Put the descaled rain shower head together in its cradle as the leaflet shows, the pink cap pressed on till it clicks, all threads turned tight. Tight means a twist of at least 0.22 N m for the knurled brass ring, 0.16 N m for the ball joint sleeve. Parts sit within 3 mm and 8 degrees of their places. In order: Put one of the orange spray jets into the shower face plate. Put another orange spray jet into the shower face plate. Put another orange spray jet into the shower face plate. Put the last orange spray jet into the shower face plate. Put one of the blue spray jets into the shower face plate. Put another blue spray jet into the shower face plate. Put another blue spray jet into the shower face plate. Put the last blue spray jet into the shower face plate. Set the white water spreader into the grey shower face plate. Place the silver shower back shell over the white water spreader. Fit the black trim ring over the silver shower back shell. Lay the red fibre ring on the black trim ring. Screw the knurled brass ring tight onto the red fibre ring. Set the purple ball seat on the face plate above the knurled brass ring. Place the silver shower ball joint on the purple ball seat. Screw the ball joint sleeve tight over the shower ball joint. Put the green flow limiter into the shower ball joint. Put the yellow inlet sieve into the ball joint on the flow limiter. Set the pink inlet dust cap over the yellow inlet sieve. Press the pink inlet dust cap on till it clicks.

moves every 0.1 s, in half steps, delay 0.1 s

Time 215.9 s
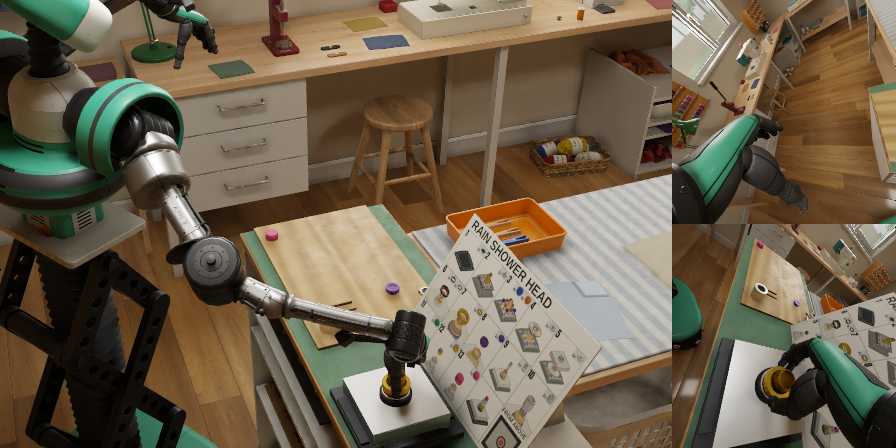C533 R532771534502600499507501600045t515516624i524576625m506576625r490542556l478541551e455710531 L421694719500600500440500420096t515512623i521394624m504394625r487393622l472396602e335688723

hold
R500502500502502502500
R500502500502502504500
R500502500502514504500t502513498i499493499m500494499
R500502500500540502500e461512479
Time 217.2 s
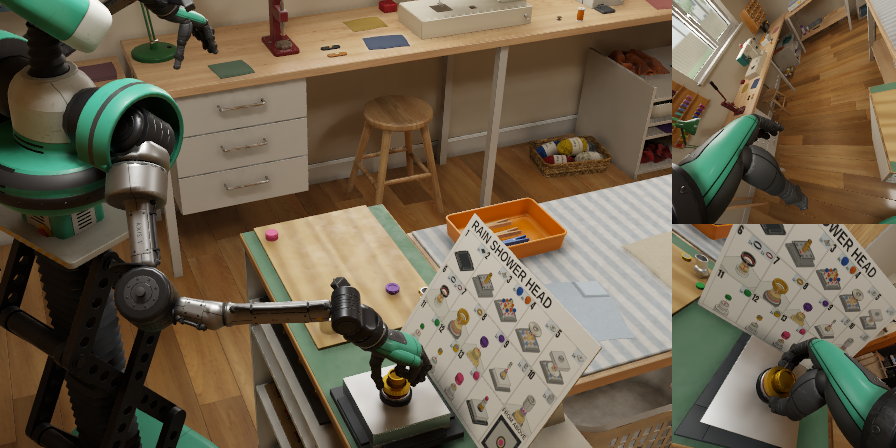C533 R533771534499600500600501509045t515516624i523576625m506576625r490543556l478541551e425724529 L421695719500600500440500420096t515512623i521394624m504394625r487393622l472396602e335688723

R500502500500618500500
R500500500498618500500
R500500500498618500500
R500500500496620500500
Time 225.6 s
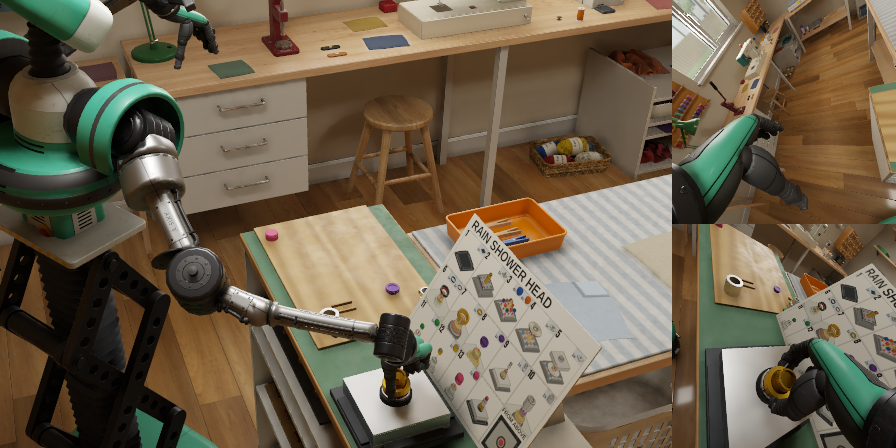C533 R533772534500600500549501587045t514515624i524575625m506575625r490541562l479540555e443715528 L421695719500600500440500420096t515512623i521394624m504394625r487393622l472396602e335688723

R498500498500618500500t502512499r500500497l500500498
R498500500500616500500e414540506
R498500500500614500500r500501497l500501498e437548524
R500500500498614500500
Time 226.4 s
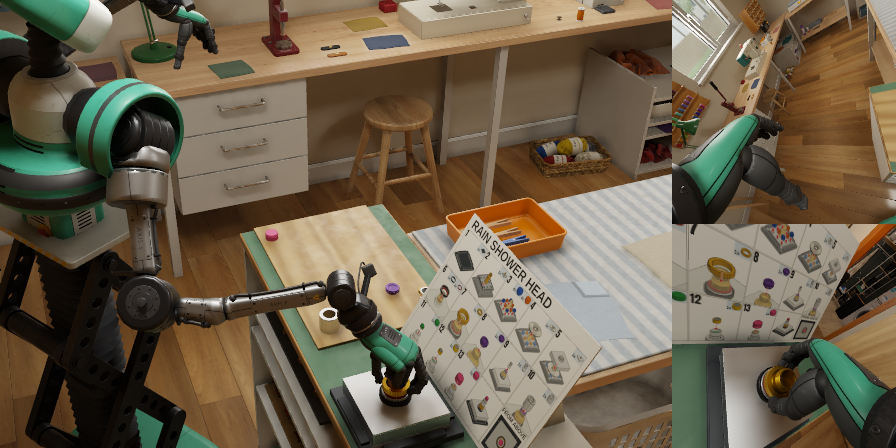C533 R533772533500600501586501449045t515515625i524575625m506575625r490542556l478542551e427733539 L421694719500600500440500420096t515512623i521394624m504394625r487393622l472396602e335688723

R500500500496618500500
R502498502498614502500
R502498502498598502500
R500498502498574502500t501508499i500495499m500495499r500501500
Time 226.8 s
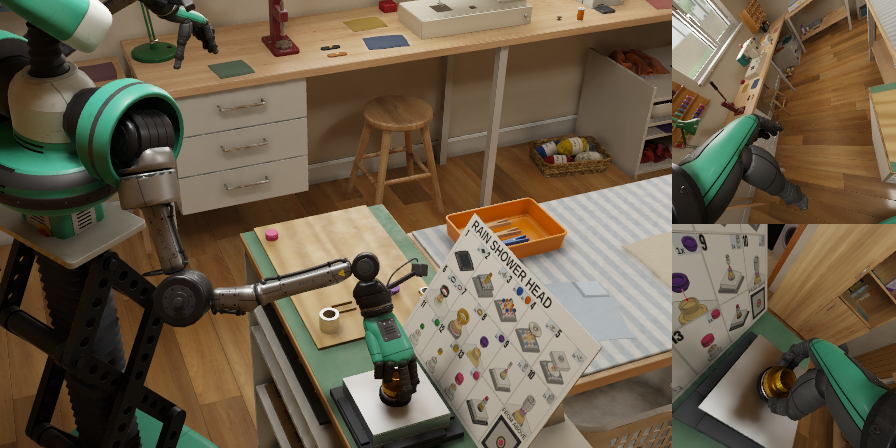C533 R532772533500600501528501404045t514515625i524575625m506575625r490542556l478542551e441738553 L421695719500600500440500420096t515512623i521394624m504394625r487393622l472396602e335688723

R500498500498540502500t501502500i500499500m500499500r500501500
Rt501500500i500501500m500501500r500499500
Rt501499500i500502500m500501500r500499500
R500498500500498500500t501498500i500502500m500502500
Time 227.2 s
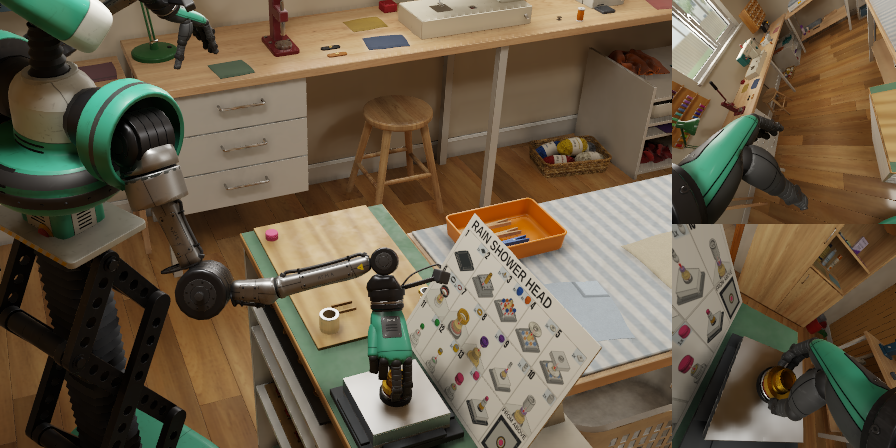C533 R532772533500600500510500401048t514514625i524577625m506577625r490542556l478542551e445738556 L421694719500600500440500420096t515512623i521394624m504394625r487393622l472396602e335688723

R500500500500492500500t501498500i500503500m500502500
R500500500500476500500t500496500i500505500m500505500r500499502l500499501
R500500500500440500500t500498500r500498503l501498505
R500500500500406500500r500499506l500499504e427492440
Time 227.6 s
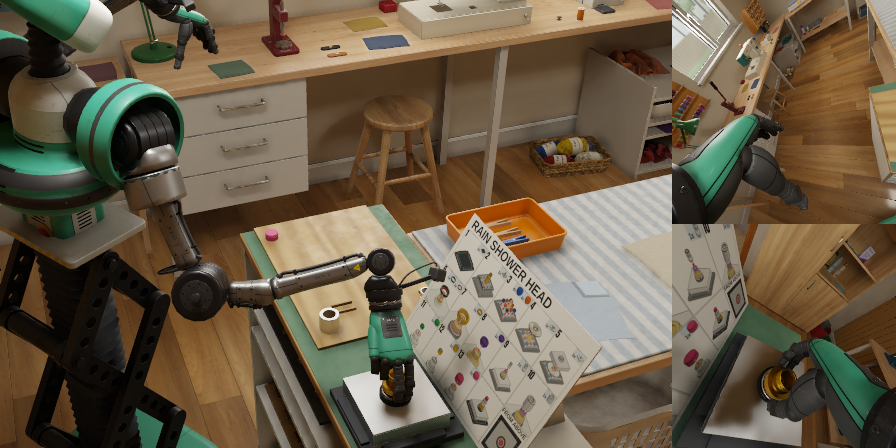C533 R533772533500600500529500404056t515510625i524581625m506581626r490541558l478541553e441738553 L422695719500600500440500420096t515512623i521394624m504394625r487393622l472396602e335688723

R498500500502390500500t500501500r500500504l501498503
R498498500502386500500r500500502l501498503
R498500502502386498500r500500502l501499503e442460427
R500500502502386498500l500500503
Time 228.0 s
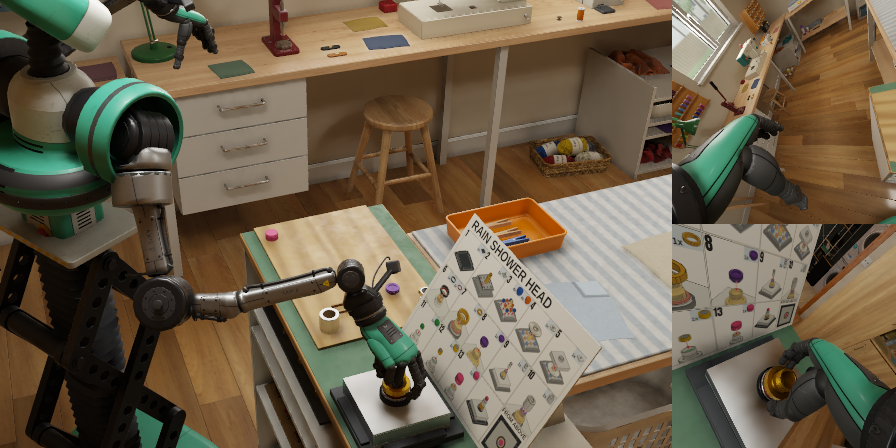C533 R533772534499600499588501452056t515511625i524582625m506582625r490540563l479538558e427733539 L421694719500600500440500420096t515512623i521394624m504394625r487393622l472396602e335688723

R500500500504386498500r500500502
R500498500504386498500r500500502
R500498498504386498500
R500498498502386498500r500500501
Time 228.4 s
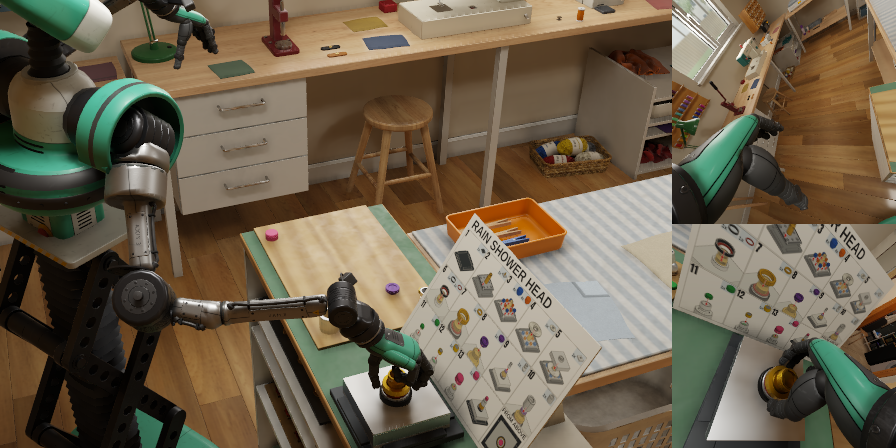C533 R532773534499600499596501528056t515511625i524582625m506582625r490540565l479539560e427721528 L421694719500600500440500420096t515512623i521394624m504394625r487393622l472396602e335688723

R500498500502386498500
R500498500504386500500
R500498502504386500500
R500496502502394500500t500503500i500496500m500496500
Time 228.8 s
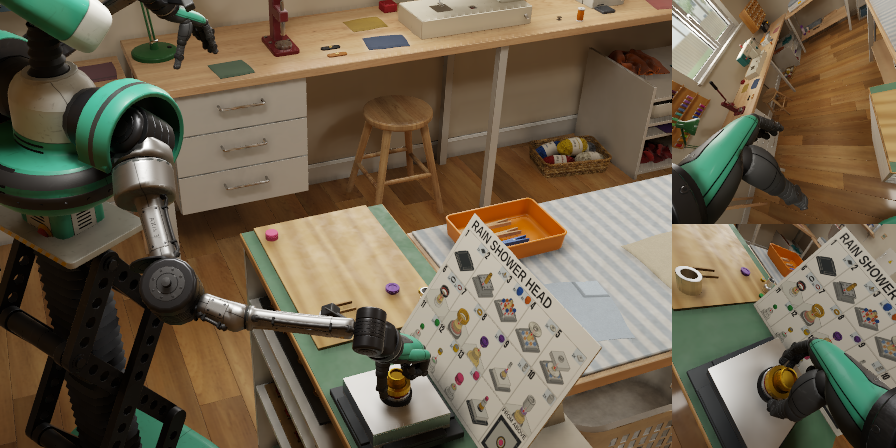C533 R532773534500600500548500588056t515511625i524582625m506582625r490540565l479539560e443715528 L421694719500600500440500420096t515512623i521394624m504394625r487393622l472396602e335688723

R500496500500422500500t500505500i500495500m500495500
R500496498500454500500i500495500m500495500
R498500498500480500500t500499500i500495500m500495500
Ri500495500m500499500
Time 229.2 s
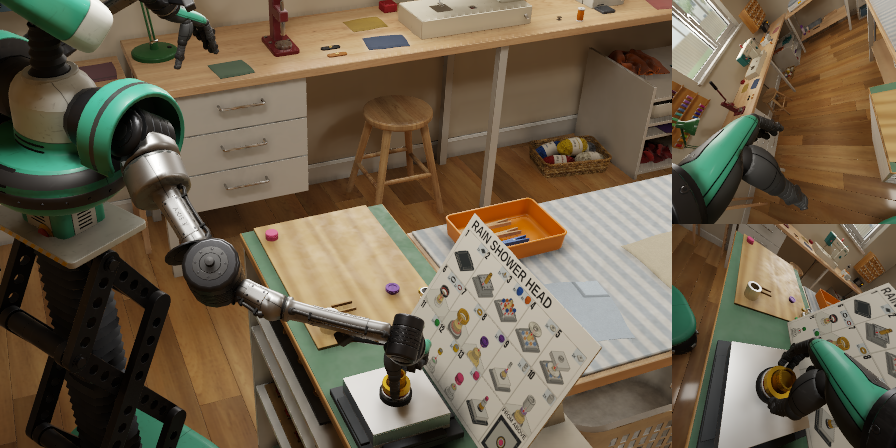C533 R533772534500600500511500599048t515514625i524577626m506577626r490540565l479539560e455710532 L421695719500600500440500420096t515512623i521394624m504394625r487393622l472396602e335688723

Rt500504499i500499499m500499499
Rt501509499i499498500m500497499r500500498l500501498
Rt501513498i499495499m500494498r500500497l501500497
R500500500500520500500t501511499l501501497
R500500500500546500500t500511499i499493499m500493499r500500497l501501497
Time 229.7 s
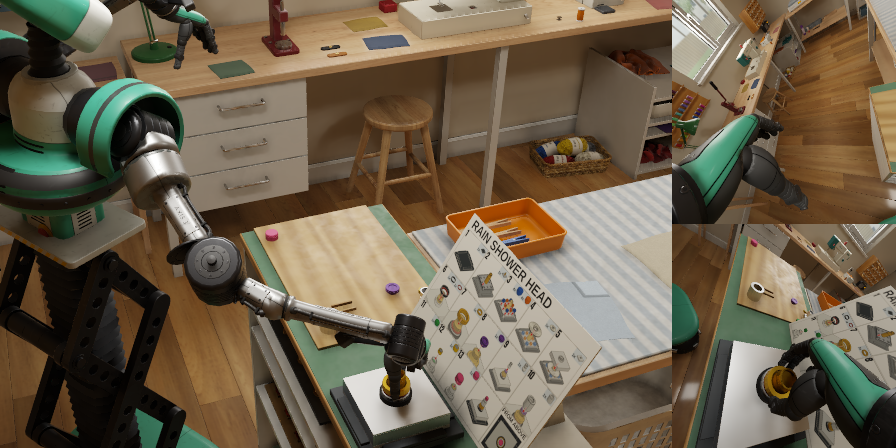C533 R532773534500600500512500599045t515516624i524576625m506577625r490540563l479539557e454710531 L421694719500600500440500420096t515512623i521394624m504394625r487393622l472396602e335688723

R500500500500578500500r500500497
R500500500500602500500r500500497l500500498
R500500498500614500500r500500497l500500498
R500500498500616500500
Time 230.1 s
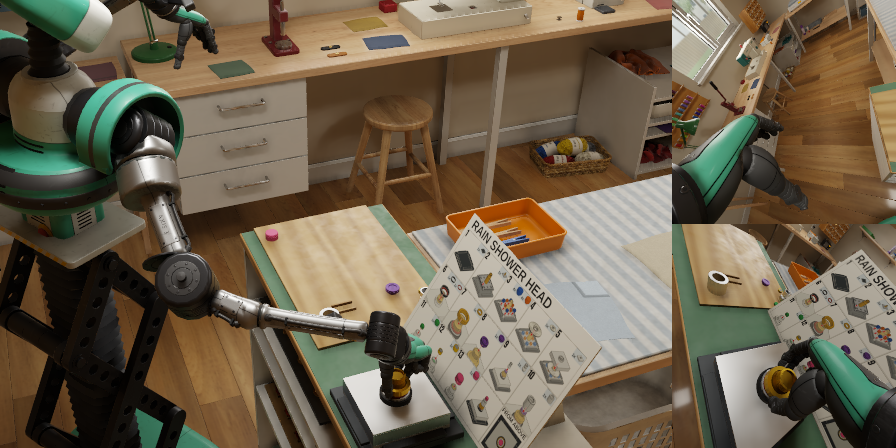C533 R532772534500600500564500577045t514516624i524575625m506576625r491540560l479540554e436718527 L421695719500600500440500420096t515512623i521394624m504394625r487393622l472396602e335688723

R500500500498614500500r499501498l500501498e424542514
R500500502498612500500
R500500502500614500500e469558545
R500500500498616500500t502511498m500493498r500501499l500501499
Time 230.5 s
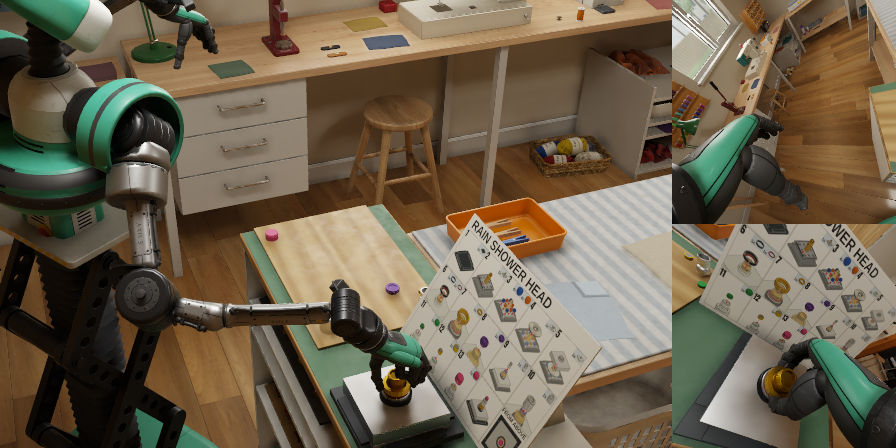C533 R533772534500600500599500510045t514516624i524575625m506576626r490541557l479541552e424726531 L421694719500600500440500420096t515512623i521394624m504394625r487393622l472396602e335688723

R500500500498620500500
R500500500498620502500
R500500500498620502500r500501499
R500500500498620502500
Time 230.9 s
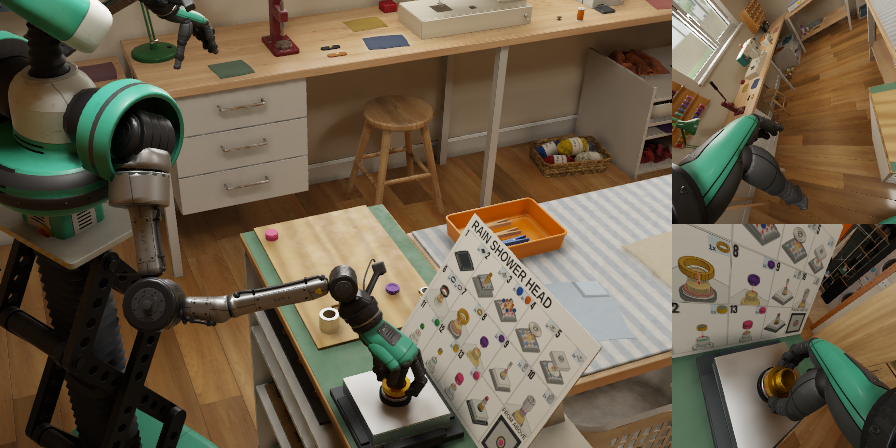C533 R533772533501600501576500434045t515516624i524575625m506576625r490542557l478542551e431737545 L421694719500600500440500420096t515512623i521394624m504394625r487393622l472396602e336688723

R500498500498612502500
R500498502498594504500e577500554
R500498502498564504500t500506500i500497500m500497500
Rt501500500i501500500m500499500
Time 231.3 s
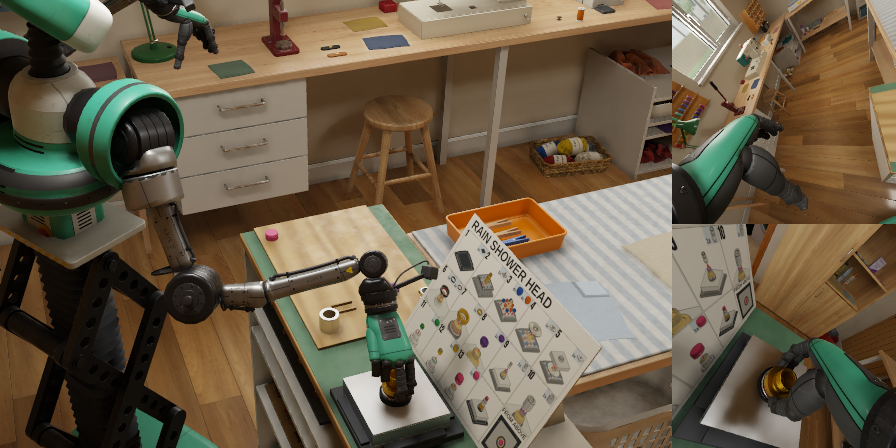C533 R533773533501600500515500401045t515516624i524575625m506576625r490542556l478542551e445739556 L422695719500600500440500420096t515512623i521394624m504394625r487393622l472396602e335688723

R498498502500508502500t501499500i500501500m500501500
Rt501498500i499502500m500501500
R500500500500498500500t500498500i499502500m500502500
R500500500500492500500t500497500i500502500m500502500
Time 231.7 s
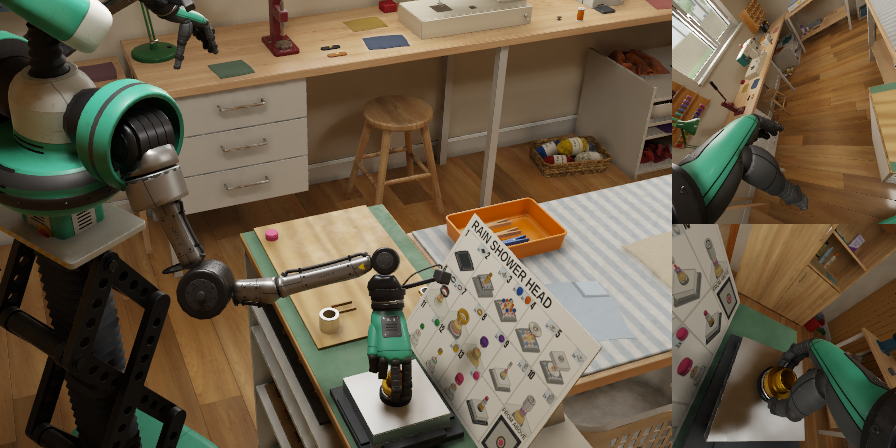C533 R532772533500600500507500400049t515514624i524578626m506578626r490542556l478542551e446738557 L421694719500600500440500420096t515512623i521394624m504394625r487393622l472396602e335688723

R500500500500466502500t500497500i500503500m500504500
R500500500500426502500i500504500r500500503l500498502
R498500500502396500500r500499504l500499502e420492436
R496500500502386500500t500501500r500498507l501498505
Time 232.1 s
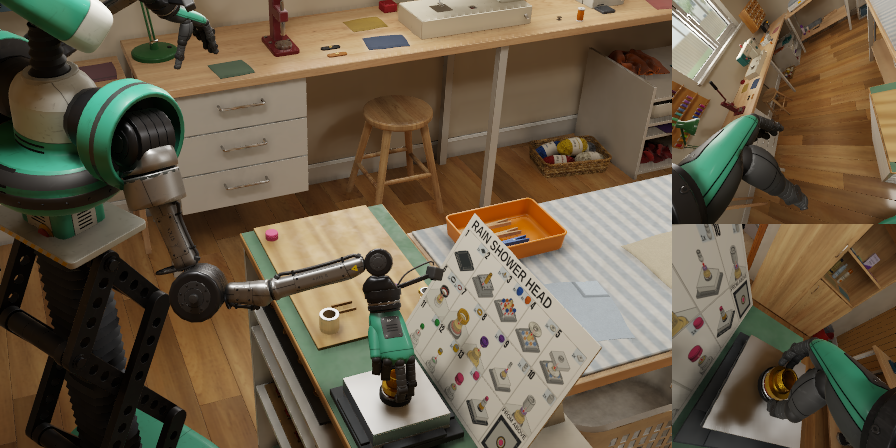C533 R533773534499600500540500408056t515511624i524581626m506582626r490542558l478541552e436738550 L422695719500600500440500420096t515512623i521394624m504394625r487393622l472396602e335688723

R498498500502384498500t500501500l500500504
R500500500502384498500r500499504l500499502
R500498502504384498500r500500502l500500502
R500498502504384500500r500500502
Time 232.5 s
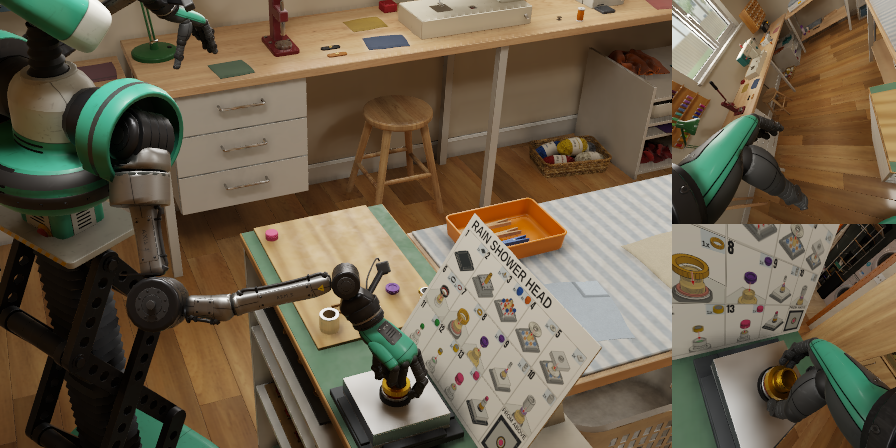C533 R533772534499600499594500465056t515511624i524582625m506582626r490540564l478540557e425731536 L421694719500600500440500420096t515512623i521394624m504394625r487393622l472396602e335688723

R500498500502384500500
R500498498502384498500r500500501l500500501
R500498498504384498500
R500498500504384498500l501500501
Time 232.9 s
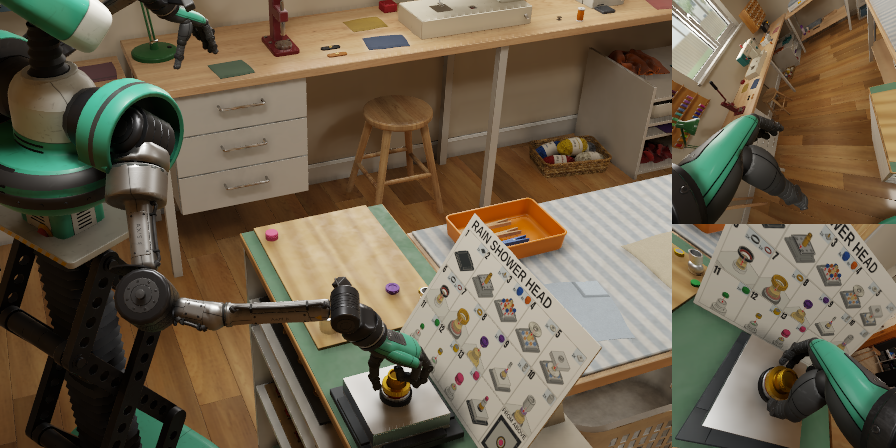C533 R532772534499600499591501542056t515511624i524582625m506582626r490540566l478540558e431720527 L421694719500600500440500420096t515512623i521394624m504394625r487393622l472396602e335688723

R502498502504384498500
R500500502502384500500
R500498500502402500500t500505500i500495500m500495500l500499501
R500496500502432500500
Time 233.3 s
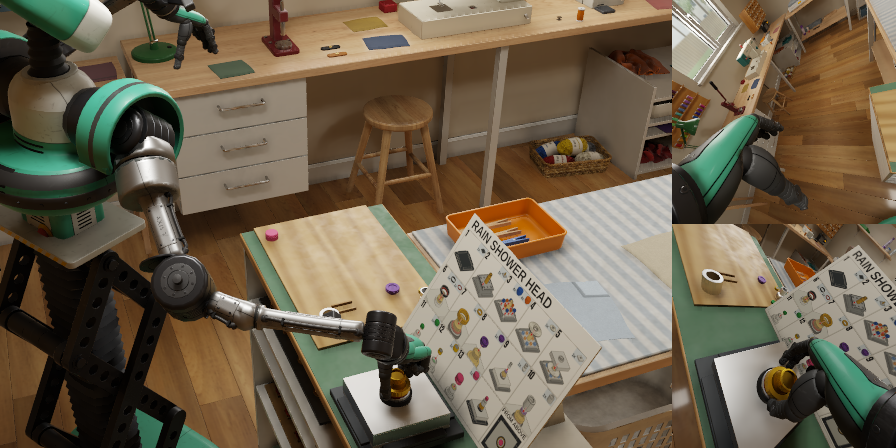C533 R532773534500600499533500594055t515512624i524582625m506582626r490540566l479540559e450713530 L421694719500600500440500420096t515512623i521394624m504394625r487393622l472396602e335688723

R500498500500462500500t499500500i500495500m500495500
R500498500t500499500i500495500m500494500
Ri500495500m500494500
R498498500500500502500t500501500i500499500m500499500
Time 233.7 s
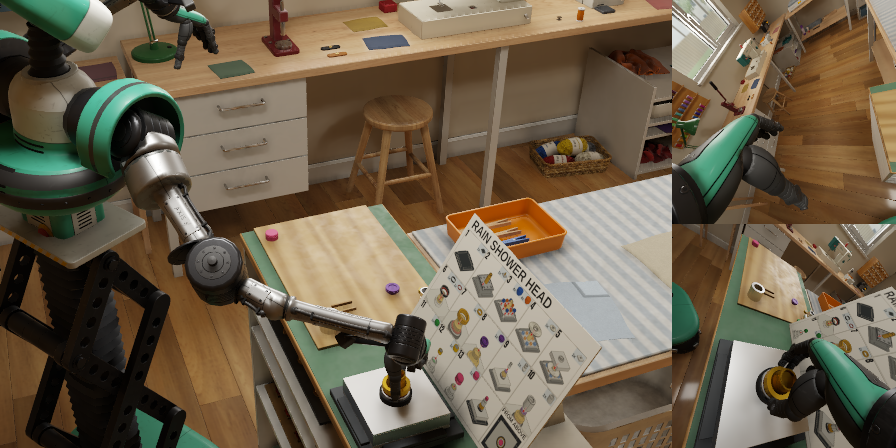C533 R533773534501600500510500600048t515512624i524576626m506575626r490540566l479539560e456710532 L421695719500600500440500420096t515512623i521394624m504394625r487393622l472396602e335688723

Rt500506500i500498500m500498499l500500499
Rt501510499i500496499m500496498r500500497l500500498
R500500498500504500500t501513499i499494499m500494498l501500497
R500500498500524500500t501511499r500500497l501501497
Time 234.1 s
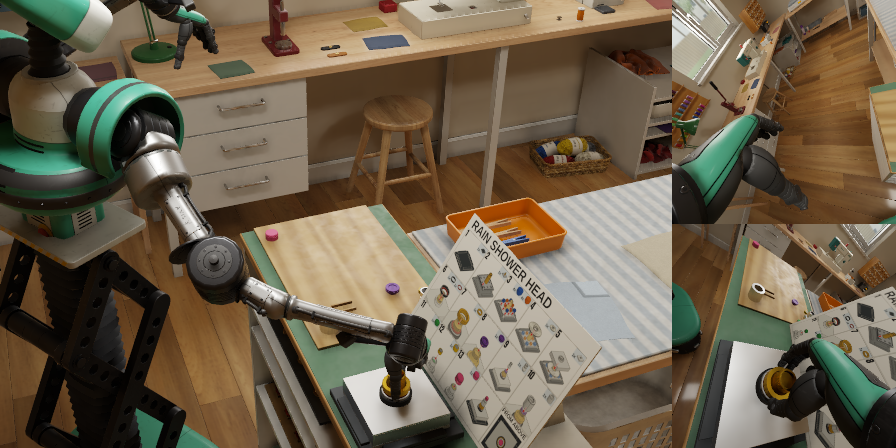C533 R532773534500600500510500600046t515514624i524575626m506575625r490540564l479539558e456710532 L421695719500600500440500420096t515512623i521394624m504394625r487393622l472396602e335688723

R498502498500550500500t501512499i499493499m500493498r500500497
R498502498500576500500r500500497l501501498
R498502496498594500500r500500497l500500498
R498502496498606500500e397532478
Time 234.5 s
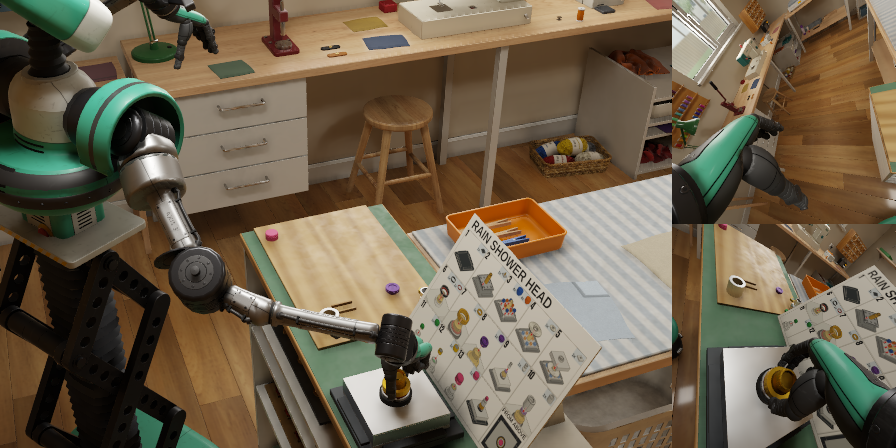C533 R533773534500600500546500589045t514515624i524575625m506575625r490540561l479540555e442716529 L421695719500600500440500420096t515512623i521394624m504394625r487393622l472396602e335688723

R498502496498608500500r500501497l500500498
R498502498500608500500
R498502498500606500500e440526505
R498502500498606500500i499492499r499501499l500501498
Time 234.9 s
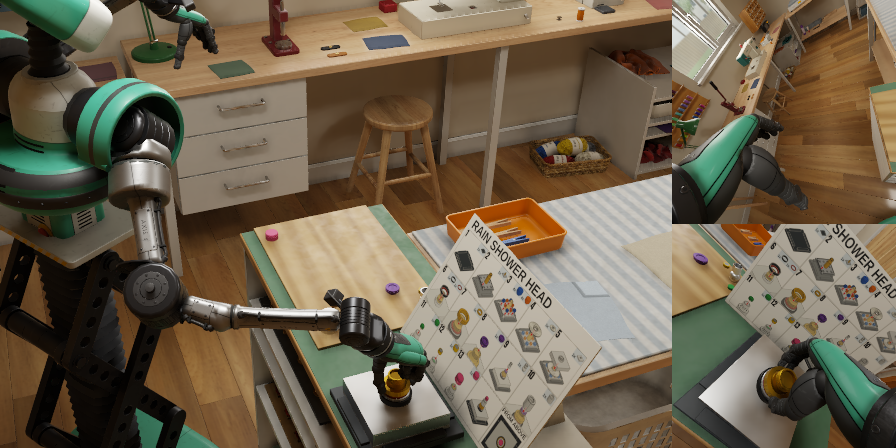C533 R533772534499600500594501535045t514515625i524575626m506575625r491541558l479540553e427721527 L421695719500600500440500420096t515512623i521394624m504394625r487393622l472396602e335688723

R498502500498608500500
R498502500498608500500
R498500500498608500500t502511499r500501499l500501499
R500500500498608502500
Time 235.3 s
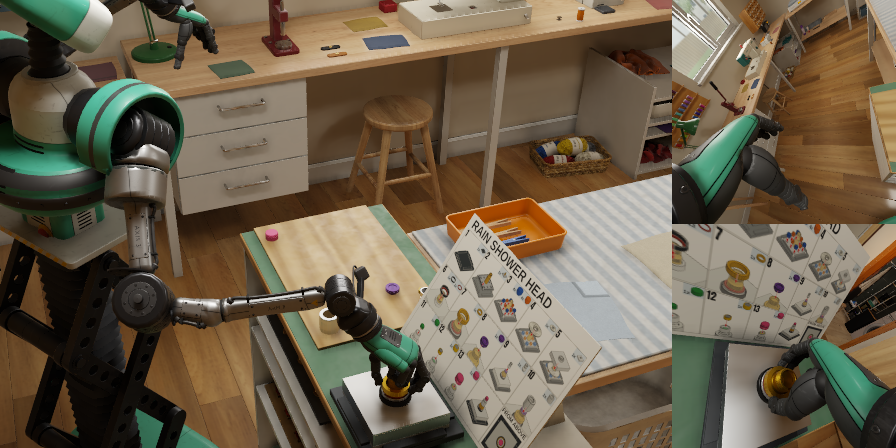C533 R533772533500600501593500463045t515515625i524575626m506575625r490541557l478541551e426730535 L421694719500600500440500420096t515512623i521394624m504394625r487393622l472396602e336688723

R500500500498608502500
R500500500496608502500
R498500502496604502500
R498500502498590502500
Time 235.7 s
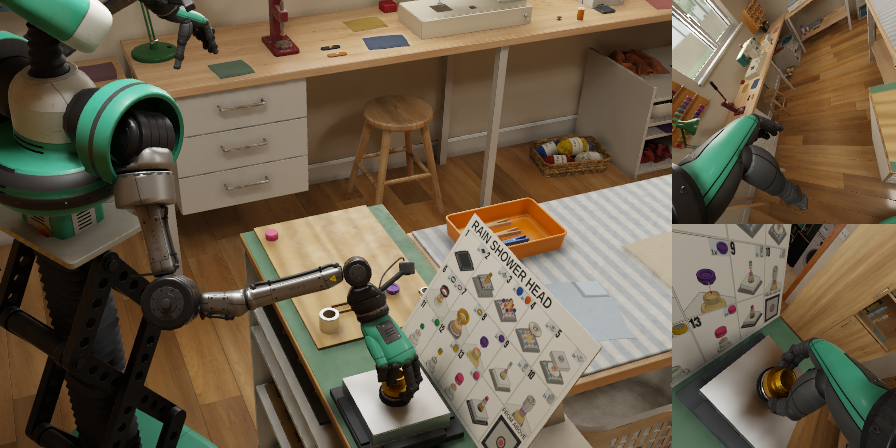C533 R532772533501600501544500410045t515515625i524575626m506574625r490542556l478542551e438737548 L421694719500600500440500420096t515512623i521394624m504394625r487393622l472396602e335688723

R500500502498572502500t501509499i499495499m500495499r500501500
R500498502498542502500t501503500i500498500m500498500
Rt500499500i500501500m500501500r500499500
Ri500501500m500501500r500499500
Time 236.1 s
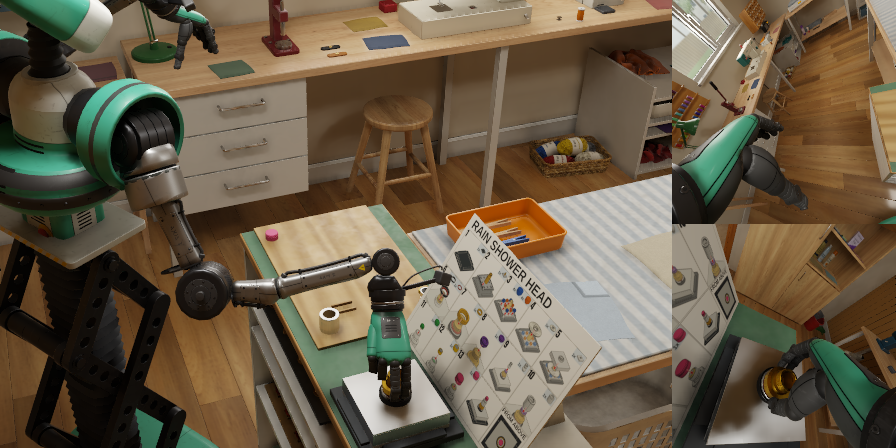C533 R532773533501600500504500400046t514514625i524575626m506575626r490543556l478542551e446737555 L421695719500600500440500420096t515512623i521394624m504394625r487393622l472396602e335688723

Rt501498500i500502500m500501500
R500500500500494500500t501497500i500502500m500502500
R500500500500482500500t500495500i500506500m500506500r500500501l500499501
R500500500502444500500t500498500m500506500r500498503l501497503
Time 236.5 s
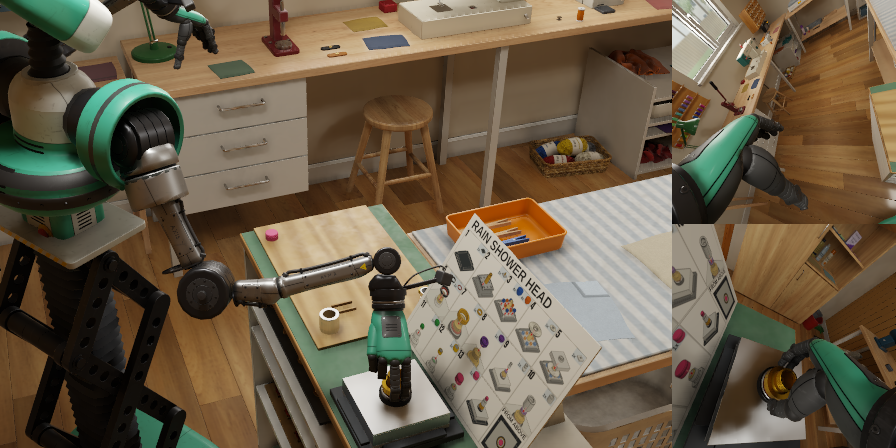C533 R533773533500600500509500400054t515510625i524579626m506579626r490542556l478541551e445737554 L421695719500600500440500420096t515512623i521394624m504394625r487393622l472396602e335688723

R500500500502408502500t500501500m500503500r500499506l500499504e429492440
R498500500502388500500l500499503
R498498500502382500500r500500503l501500505
R498500500502382498500r500500502e432460428
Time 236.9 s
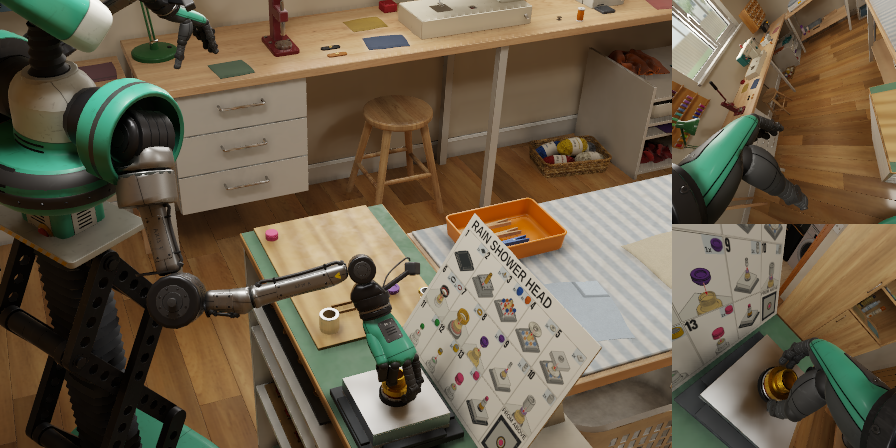C533 R533773534499600500571501429056t515511625i524583626m506582626r490541562l478539556e431735542 L421694719500600500440500420096t515512623i521394624m504394625r487393622l472396602e335688723

R500500500502382498500r500500502l501500504
R500498500502384498500r500500502l500500502
R500498500502386498500r500500502
R500498500504390498500r500500502
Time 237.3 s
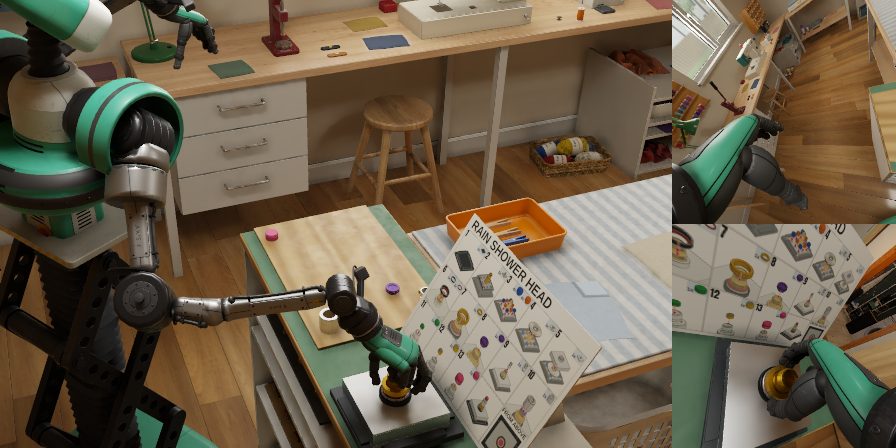C533 R532773534499600499600501502056t515511625i524583626m506582626r490540565l479539559e425723529 L421695719500600500440500420096t515512623i521394624m504394625r487393622l472396602e335688723

R500498498504392498500
R500498498504388498500
R500498500502384498500
R502498502502382498500
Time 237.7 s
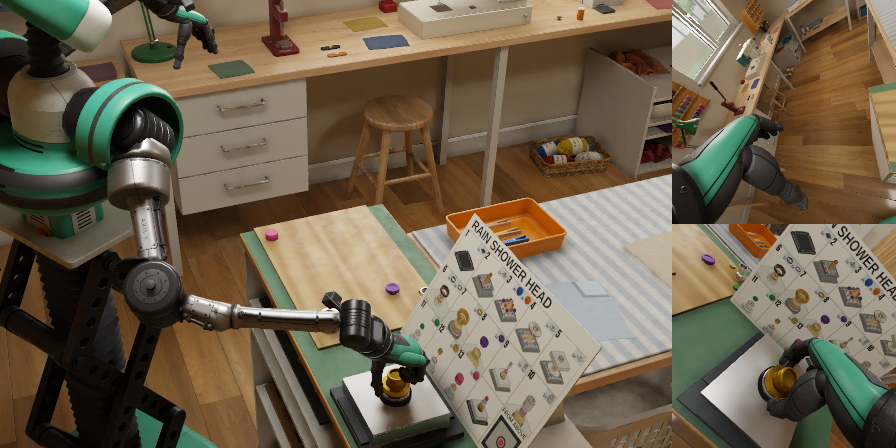C533 R532773534500600499571501571056t515511625i524583626m506582626r490540566l479539560e436716526 L421694719500600500440500420096t515512623i521394624m504394625r487393622l472396602e335688723

R502498502502384500500i500499500m500498500
R500498500502404500500t500504500i500495500m500494500
R500496500502436500500
R498498498500468500500t500505500i500495500m500494500
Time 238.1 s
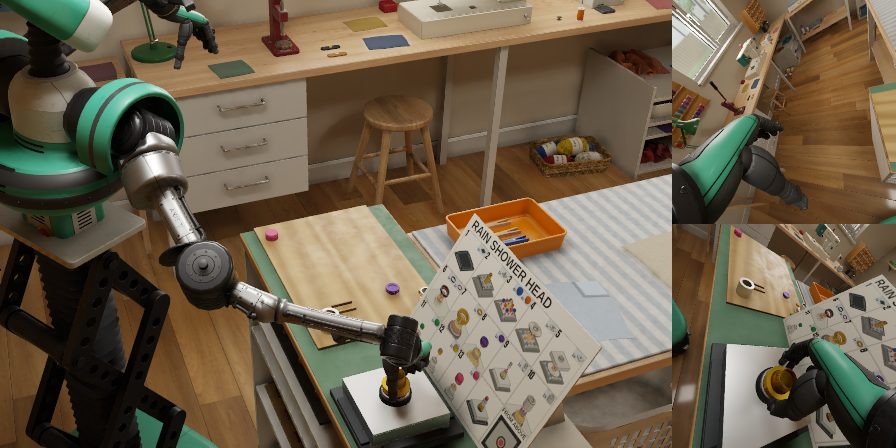C533 R533773534500600500513500599050t515513625i524579626m506577626r490540566l479539560e455709531 L422695719500600500440500420096t515512623i521394624m504394625r487393622l472396602e335688723

Rt500499500i500494500m500494500
R498498500498496502500i500494500m500499500
Rt500502500i500498500m500498499
Rt500508499i499498499m500497498r500500499l500500499
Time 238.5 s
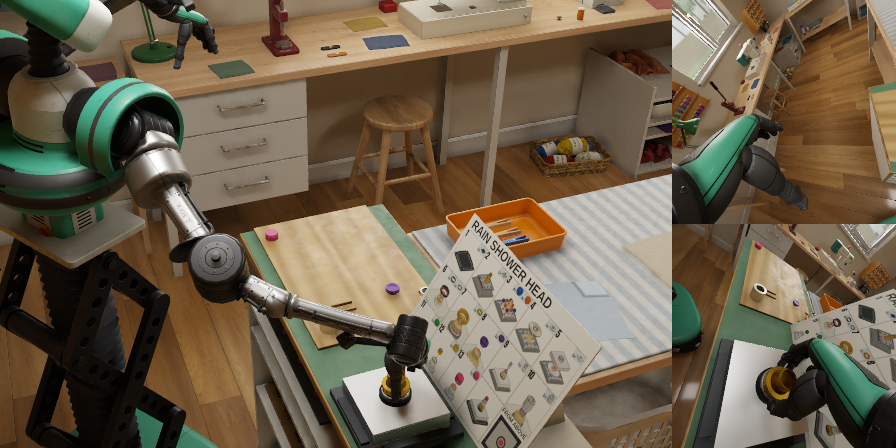C533 R532773534500600500507500600048t515512625i524575626m506575626r490540566l479539560e457708532 L421695719500600500440500420096t515512623i521394624m504394625r487393622l472396602e335688723

R500500498500508500500t501512499i499495499m500494498r500500497l500500497
R498500498500530500500i499494499l501500497
R498500498500558500500t501511499i499493499m500493499r500500497
R498500498500584500500r500500497l501501498
